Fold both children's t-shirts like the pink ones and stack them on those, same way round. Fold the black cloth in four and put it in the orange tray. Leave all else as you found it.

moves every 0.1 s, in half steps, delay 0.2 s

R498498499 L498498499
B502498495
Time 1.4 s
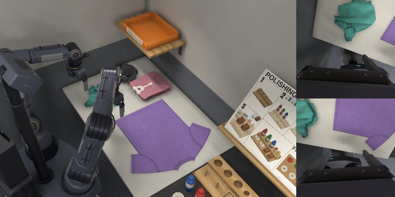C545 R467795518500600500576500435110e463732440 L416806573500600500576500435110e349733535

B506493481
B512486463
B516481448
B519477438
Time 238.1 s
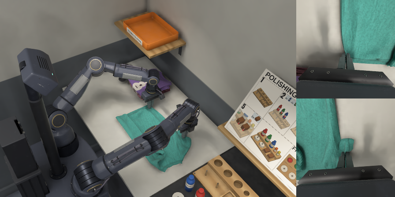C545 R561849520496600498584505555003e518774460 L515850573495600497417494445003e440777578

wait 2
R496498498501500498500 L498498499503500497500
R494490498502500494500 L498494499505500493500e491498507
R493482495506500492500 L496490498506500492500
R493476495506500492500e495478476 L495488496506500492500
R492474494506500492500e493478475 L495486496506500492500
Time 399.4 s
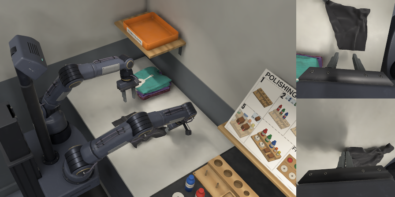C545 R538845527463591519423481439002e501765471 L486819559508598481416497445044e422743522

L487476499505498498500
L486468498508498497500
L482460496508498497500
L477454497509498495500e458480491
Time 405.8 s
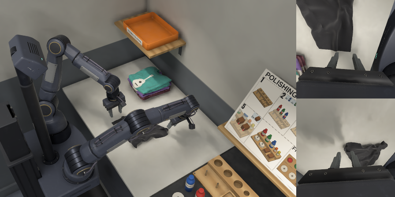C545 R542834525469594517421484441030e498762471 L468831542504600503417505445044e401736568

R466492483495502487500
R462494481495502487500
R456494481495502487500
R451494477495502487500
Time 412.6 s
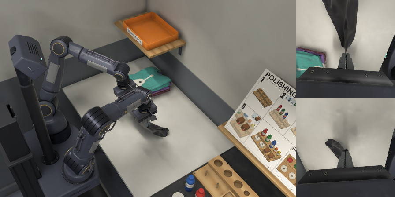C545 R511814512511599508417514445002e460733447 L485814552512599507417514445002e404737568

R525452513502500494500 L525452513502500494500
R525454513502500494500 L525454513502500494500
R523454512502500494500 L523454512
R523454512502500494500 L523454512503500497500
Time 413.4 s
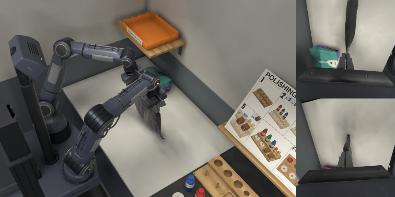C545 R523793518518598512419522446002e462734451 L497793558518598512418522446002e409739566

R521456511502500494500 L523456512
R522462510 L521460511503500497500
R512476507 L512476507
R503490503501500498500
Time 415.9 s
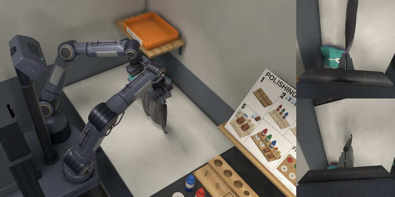C545 R529783521521597514420526446002e465735454 L503783561521597515419526447002e414740564

hold
hold
R495514496 L494514498
R493528491 L492528494
R492534488 L489534491
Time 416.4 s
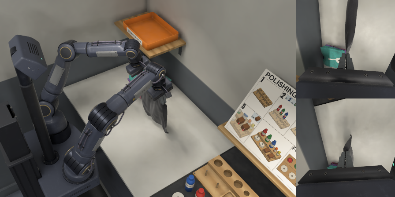C545 R529783521521597514420526446002e465735454 L503783561521597515419526447002e414740564

R490532489 L487534490
R486532487 L485534489
R485534485 L483536488
R481534483 L480534487
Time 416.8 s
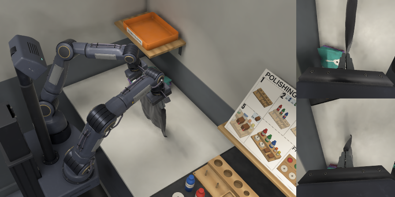C545 R528790519521597514420526446002e464734451 L501790559522597515419526447002e411739565

R478534482 L477534483
R474534480 L474534480
R472534479 L470534478
R468536478 L468534478
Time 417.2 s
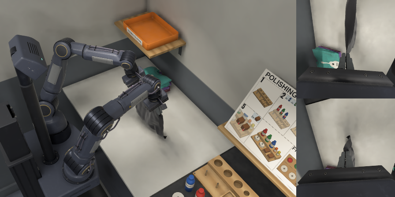C545 R524798515521597514420526446002e461734447 L497798556521597515419526447002e408738565

R466536477 L466536477
R466536477 L466536477
R468536478 L468538478
R468538478 L468538478
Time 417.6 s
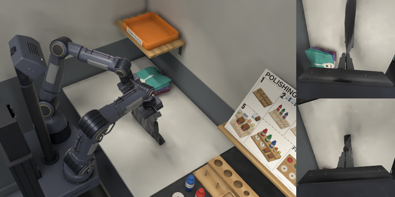C545 R518806511522597514420526447002e457733442 L491806552522597515419526447002e404737565

R468538478 L468538479
R468538479 L468538479
R468540479 L468538479
R468536479 L468536479
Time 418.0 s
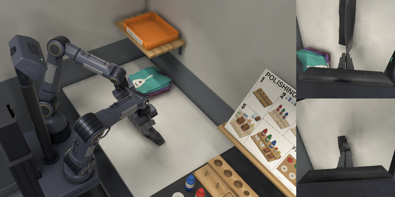C545 R512814506522597514420526447002e454733438 L485814547522597515419526447002e401735565

R468536478 L468536479
R469534480 L469534480
R471532481 L471532481
R472530484 L470532483
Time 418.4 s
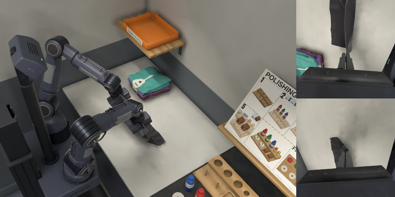C545 R505822501522597514420526446002e451733435 L478822543522597515419526447002e400735564

R472530484 L470530483
R470530483 L473528482
R471528481 L473528482
R475526483 L474528484
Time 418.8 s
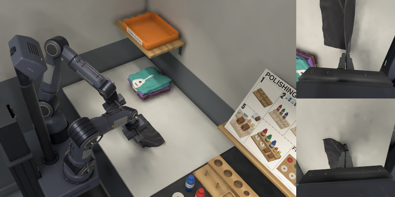C545 R500829498522597514419526447002e449733433 L472829539522597515419526447002e400734563

R476524485 L476526485
R484514491 L484514491
R493504497 L493504497
hold
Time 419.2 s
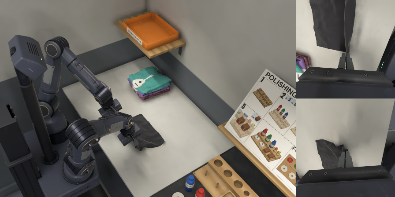C545 R494835494521597514419526447002e448733432 L467836535522597515419526447002e400734561

hold
hold
R508494506498500504500 L507494505496500505500
R517490512494500508500 L515490511492500509500
R521490516493500512500 L522490514491500511500
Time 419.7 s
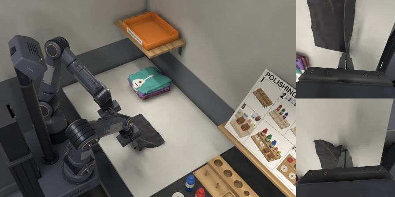C545 R494836494521597514419526447002e448733432 L467836535521597515419526447002e400734561

R521492516493500512500 L522492514493500510500
R522492514493500512500 L522492514493500510500
R523494512491500511500 L520494513493500512500
R523496512491500511500 L520496513493500512500
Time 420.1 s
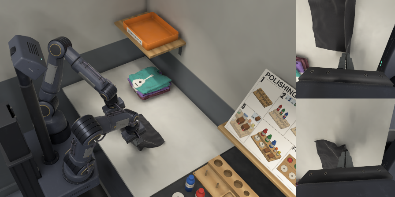C545 R498834497514599510418517446002e453733437 L471835537514599509418517446002e404736564

R524496515493500512500 L522496514493500512500
R522498514493500510500 L522498514493500512500
R524498515493500510500 L522498514493500512500
R526500516493500512500 L524500515491500511500
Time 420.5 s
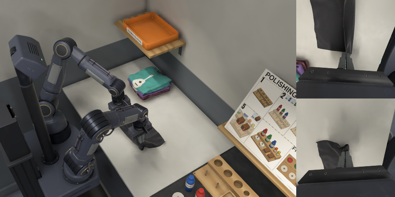C545 R504834500505600504417506445002e460734444 L476834540505600504417506445002e409739567

R528500516489500515500 L526502516490500513500
R526504516489500515500 L526504516489500515500
R526506516489500515500 L526506516489500515500
R528508516489500515500 L526508516491500516500
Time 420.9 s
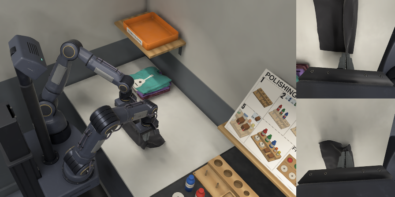C545 R509834503495600497417495445002e468736452 L482834544496600497417495445002e416744569

R528508516489500515500 L526510516491500516500
R524510515489500515500 L522510514489500515500
R522510514491500516500 L520510513489500515500
R520510513492500514500 L520510513492500514500
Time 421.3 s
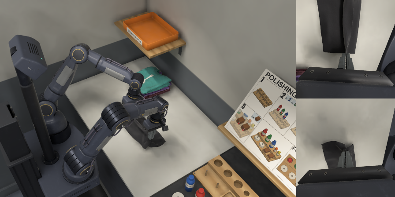C545 R516836506484598489418481446002e477741462 L488836547484598490418481446002e426751572

R519510512491500511500 L519510511492500514500
R517512512491500511500 L517512512493500512500
R517512512493500512500 L515514511493500512500
R516514509493500512500 L515514511493500512500
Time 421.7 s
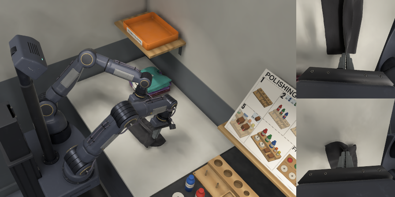C545 R521838509474595483421469447002e485748470 L492838550473595483421468448002e434759573

R516514509493500512500 L514514508491500511500
R513516510491500511500 L511516509491500511500
R509516508492500509500 L509516508493500510500
R505510504495500507500 L505510504
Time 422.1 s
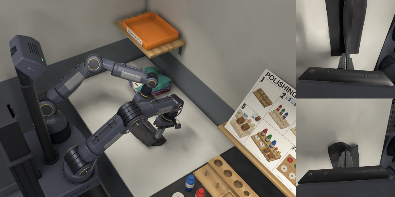C545 R525841512465591478424459449002e491756477 L496841552465591477424458450002e441768573

L500502500499500502500
hold
L498498499
hold
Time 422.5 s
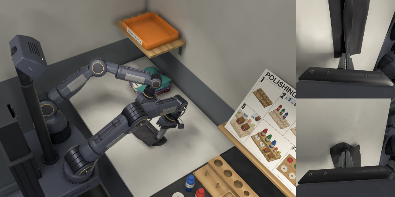C545 R526844513461588474427453451002e495761480 L498844553461588474426453451002e444773573

R499500502
R505504504 L501506503
R508508506 L503512503
R511510505 L505514504
R508506506500500500510 L503508503500500500510
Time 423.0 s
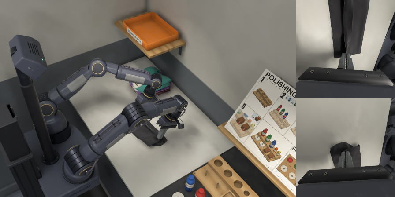C545 R527844513461588474426453451002e495761481 L498844553461588474426453451002e445774573

R503502503500500500506 L499504502500500500506
R501500503500500500509 L499500502500500500509
hold
hold
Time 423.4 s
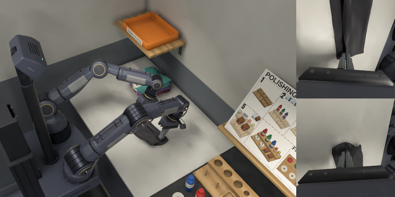C545 R529846514461588474427453451002e496764482 L499846554461588474426453451002e446775573

hold
hold
hold
hold
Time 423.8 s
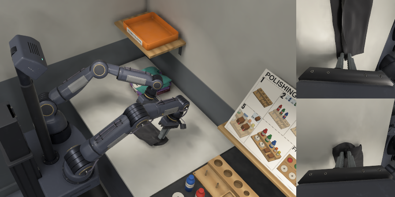C545 R529846514461588474427453451011e496764483 L499846554461588474426453451011e446776573

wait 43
R498498499501500498505 L498498499500500500505
R500498500
R501498503500500500500 L499498502500500500506
R507498505 L505498504
R511496509500500500506 L511498509
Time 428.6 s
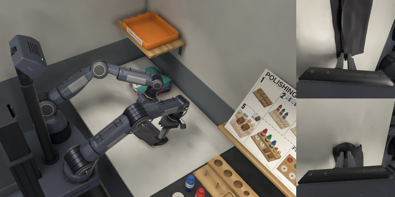C545 R529846515461589474426453451011e496764482 L499846554460588474426453451011e446776572

R517494512 L517496512
R520492515 L518494514
R518490514 L518492514
R515488511501500498503 L515490511501500498503
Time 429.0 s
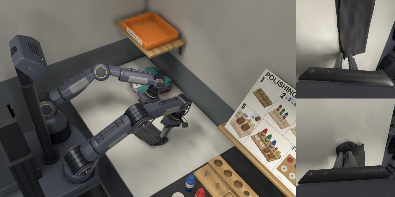C545 R533845517461588474426453451017e497767484 L502846556460588474426453451017e448779572

R510482507504500495500 L512482507502500494500
R505476504506500492500 L507476505506500492505
R503468503507500490500 L503468503507500488500
R502466501507500490504 L503466503507500488503
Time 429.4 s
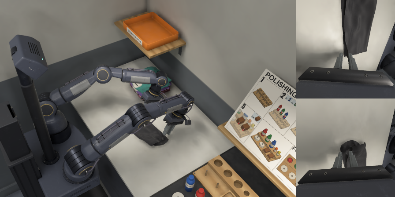C545 R536842519463590476426456450020e498769486 L506843559462589475425455451017e450782570

R503468499507500490500 L503466503507500490500
R501470498507498490500 L499470502507496490500
R499474497510486491500 L496474500508486492500
R497478497514474493503 L494478499509474493504
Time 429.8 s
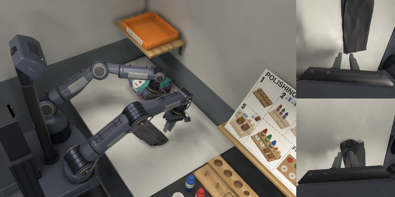C545 R537836519470593480423464448024e495763483 L507837559470593480422464449024e447775569

R496482494513468495500 L493482497509468495500
R495484491512466497500 L490482498509466495500
R494484489512466497500 L487482499509466495500
R493484486513468495504e492478464 L484482497511466496503
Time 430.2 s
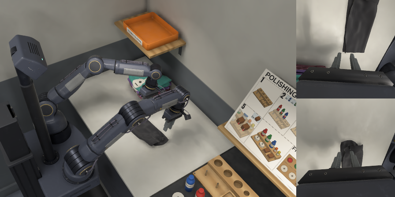C545 R537831518478596484435473429027e491756477 L506832559479596481434472430028e440765571

R491484485513468495500 L481484494511466496500
R490486483515468496500 L479484493509466495500
R488488482515466496500 L476486494509468495500
R487488479512468497503 L475488493509468495504
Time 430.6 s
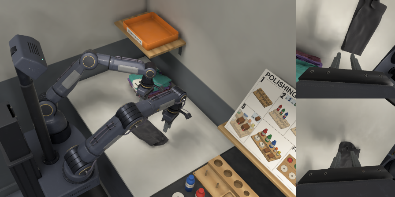C545 R535828515485598490453484413031e488751469 L502829558486598484453479414031e433757570

R485490478512468497500 L473490493509468493500
R484492478513468495500 L470492494509468495500
R483494475513466495500 L467494490509466495500
R484496476512470497500 L470496489509470495500
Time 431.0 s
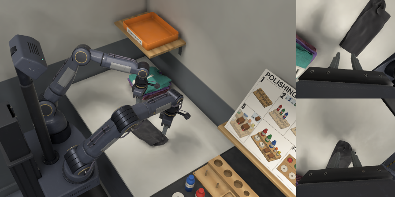C545 R533827511489599495472492404034e486747463 L498827557493599488472486405035e427751569

R489498484507482499500 L480496496505482498500
R495498496503496499503 L492498499
R499498502500500500500
L497498501500500500500
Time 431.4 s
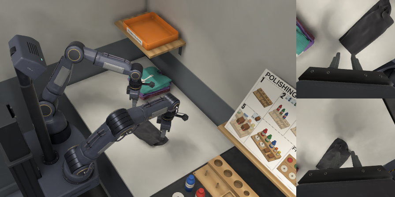C545 R531826507491600501489500401034e481744455 L493826555497600492488491401035e420745567

hold
hold
hold
R490502498504510506496 L498504495501490498500
R483506495507518514494 L497510492501480498500
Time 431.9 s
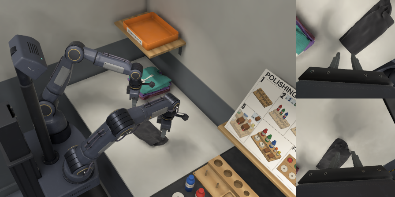C545 R531826507491600501489500401037e481744455 L493826555497600492488491401035e420745567

R479506493510522517500 L496512489502478501500
R481508494510522517500 L496512489502478501500
R482508496510524517500 L496512489500476500500
R482510496510522517495 L495512491501476498500
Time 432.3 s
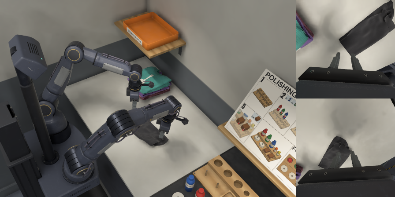C545 R528827506484598506479503402031e482744453 L493828554498600492499492400035e420744566

R482510496510522517500 L495514491501476498500
R483510495510522517500 L497514492503478499500
R484510497510522517500 L496514494502478501500
R484512497510522517495 L496514494500478500500
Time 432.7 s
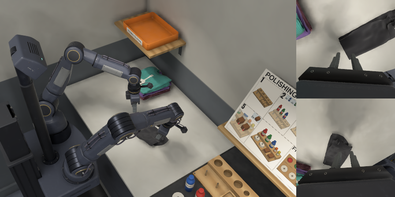C545 R525830505473595517462506408026e483745451 L492831552500600493517493402035e420743564

R484514497509522519500 L496514494500476500500
R487512499510522517500 L497514497501476498500
R488512502510522517500 L497516497501476498500
R487514501510522517495 L495516496501476498497
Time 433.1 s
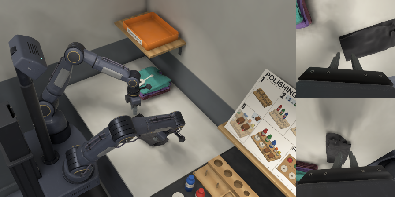C545 R522833505464588530445506417021e484746447 L492835550501600494535494407035e420743562

R488514502510522517500 L495516496502478501500
R491514500510522517500 L497516497502478501500
R493514501510522517500 L498516499500476500500
R492514503509520515500 L498516499501478498500
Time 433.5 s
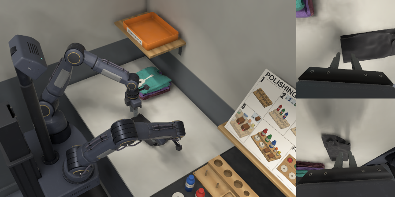C545 R520836505459581541433504426016e486748446 L492838550502600495549494413032e421743560

R492516503505514509500 L498516499
R494516504501506503497 L497518501500496500500
R494518504500500500497 L497518501
R494518504500498500497 L497518501
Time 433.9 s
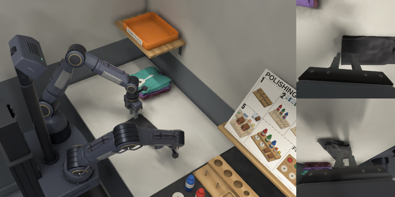C545 R519839505457574552423500436016e488750443 L492842549503600496561495421032e422743558

R494522504 L498520499
R494522504 L497520501
R494522504 L497520501
R497520503 L497518501
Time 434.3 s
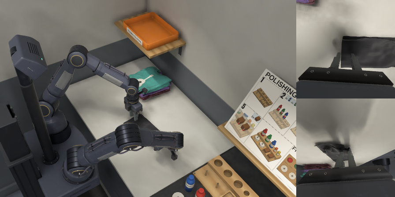C545 R518844506457574552423500436013e490752444 L492846549503600496561495421032e424745558

R497512503 L498512499
R497502501
hold
hold
